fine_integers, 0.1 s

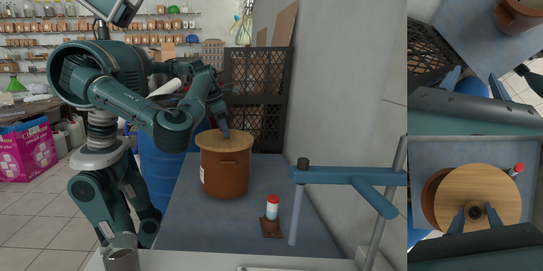R 444 -69 274, 31 6 -95, 21 -98 1, 44. L 392 261 276, 29 2 -96, -82 -50 -26, 65. Base. Camera 394 -862 542, -3 94 -33, 100 3 -1
44392,-6944,27405,-30564,-3188,-5024,4414,39234,26073,27594,-25642,14680,-3603,6473,0,0,0

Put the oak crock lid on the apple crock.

44515,-5652,27504,-30517,-3177,-5061,3417,39185,26046,27606,-25645,14683,-3608,6473,-16,-8,-1
